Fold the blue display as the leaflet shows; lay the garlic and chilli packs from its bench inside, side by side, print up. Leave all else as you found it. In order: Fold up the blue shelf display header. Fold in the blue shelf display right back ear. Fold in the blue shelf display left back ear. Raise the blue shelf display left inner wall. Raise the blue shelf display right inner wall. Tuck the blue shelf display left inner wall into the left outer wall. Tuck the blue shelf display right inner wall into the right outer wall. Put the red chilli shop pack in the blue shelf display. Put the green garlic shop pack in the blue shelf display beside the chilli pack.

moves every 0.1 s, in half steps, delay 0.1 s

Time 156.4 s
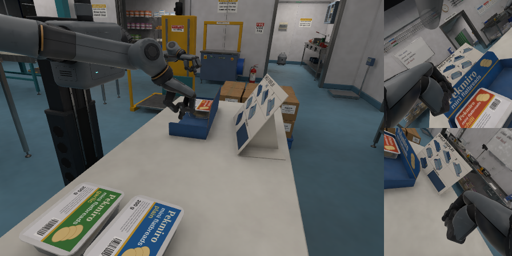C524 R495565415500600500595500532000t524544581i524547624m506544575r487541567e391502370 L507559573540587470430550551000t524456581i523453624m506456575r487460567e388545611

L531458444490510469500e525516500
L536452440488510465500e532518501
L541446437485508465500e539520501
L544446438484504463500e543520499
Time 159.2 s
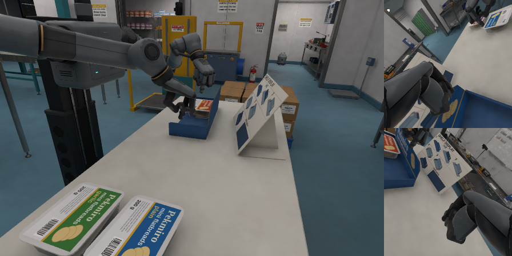C524 R495565415500600500595500532000t524544581i524547624m506544575r487541567e391502370 L513563490500600500438500578000t524456581i523453624m506456575r487460567e467551586

hold
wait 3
L503500501502500499500
hold
hold
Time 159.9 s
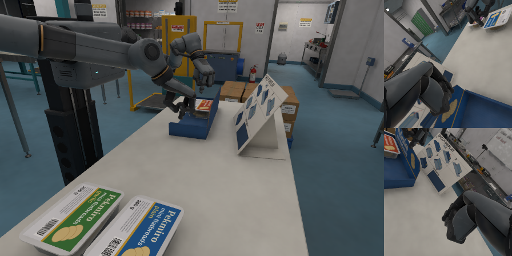C524 R495565415500600500595500532000t524544581i524547624m506544575r487541567e391502370 L513563490500600500438500578000t524456581i523453624m506456575r487460567e467551586

hold
B500500495
B498500481
R499500498 L499498498 B497500462
R495500496 L495498496 B496500446
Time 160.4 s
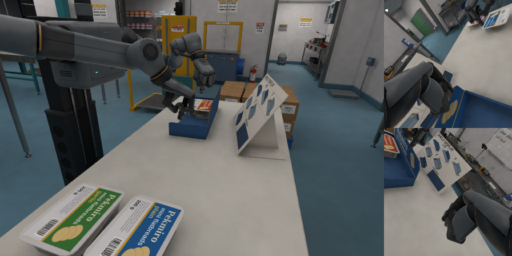C524 R492565412499600500596501529000t524544581i524547624m506544575r487541567e383502370 L513564487500600500441500580000t524456581i523453624m506456575r487460567e471551582

L494498494 B495500438
R496500497 B494500437
B495500442
B496500452
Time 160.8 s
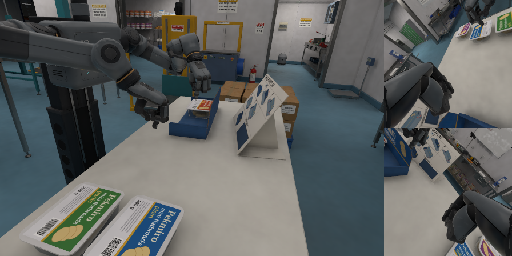C524 R473565395500600500599500513000t524544581i524547624m506544575r487541567e363502371 L507563465500600500454500589000t524456581i523453624m506456575r487460567e480551569

B497500467
B499500484
R504500503 L504500503
hold
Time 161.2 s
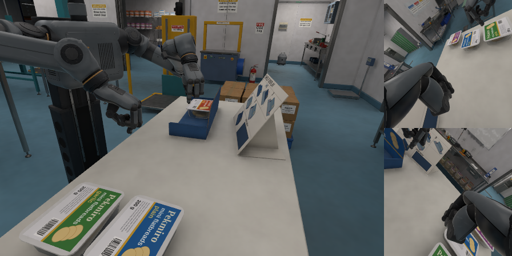C524 R460565386500600500600500502000t524544581i524547624m506544575r487541567e348502375 L501563453500600501464500593000t524456581i523453624m506456575r487460567e486551558

hold
hold
hold
hold
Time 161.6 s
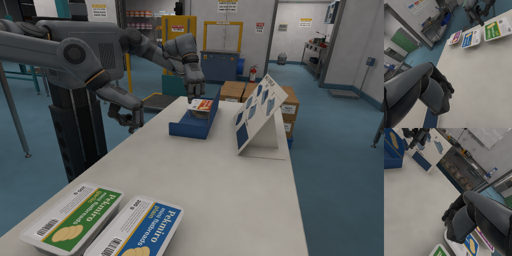C524 R461565387500600500600500503000t524544581i524547624m506544575r487541567e348502374 L502563453500600500464500593000t524456581i523453624m506456575r487460567e486551558

hold
hold
R490506482503500496500 L486506483496498500500
R479512461505500493500 L467512461491494500500
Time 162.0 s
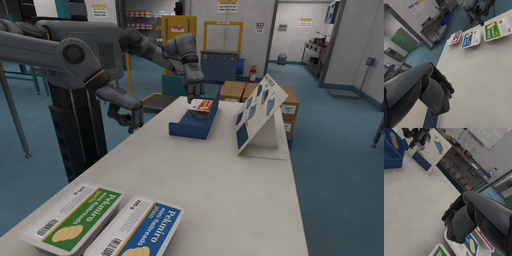C524 R461565387500600500600500503000t524544581i524547624m506544575r487541567e347502375 L501563453500600500464500593000t524456581i523453624m506456575r487460567e486552558

R468518440506500490500 L451520438488492499500
R459524429508500489500 L440524423485490497500
R457526421509500488500 L435528417483490498500
R460526422510500485500 L434528420481490499500
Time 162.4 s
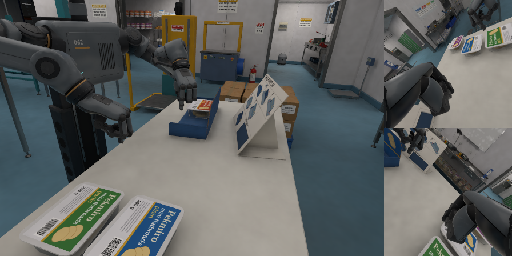C524 R455568375506600504600493502000t524544581i524547624m506544575r487541567e341500377 L492567441501600492459508591000t524456581i523453624m506456575r487460567e485557550

R460526422510500485500 L434528420481490499500
R458526423509500488500 L436528419481490499500
R458526423509498488500 L435530417481490499500
R460526422508498486500 L435530417481490499500
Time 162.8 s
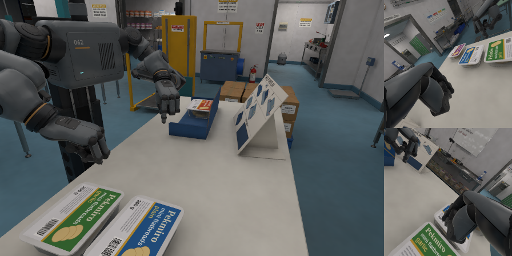C524 R445575356518598512598482501000t524544581i524547624m506544575r487541567e337500379 L476574420503597478451521585000t524456581i523453624m506456575r487460567e477568533

R461524423508500486500 L434530420481490499500
R459524424508500486500 L434528420481490499500
R458524423510500485500 L434530420481490499500e454518436
R458526423510500485500 L436530419481490499500
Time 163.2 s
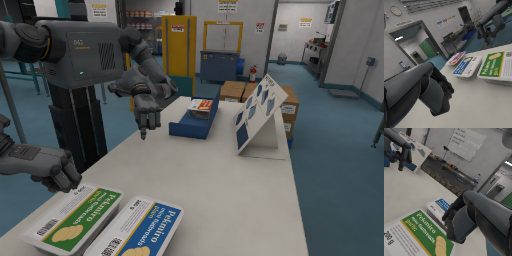C524 R438580341526595518596473500000t524544581i524547624m506544575r487541567e338505378 L464579404505594467446531578000t524456581i523453624m506456575r487460567e469573522

R460526422508498486500e517568489 L436530419481490499500
R462526425507500487500e519582492 L437528422484490500500e467506468
R466524437506502490500e522572495 L450522436486492499500e454502450
R476516456505500493500e525552496 L466516455490492499500e459502463
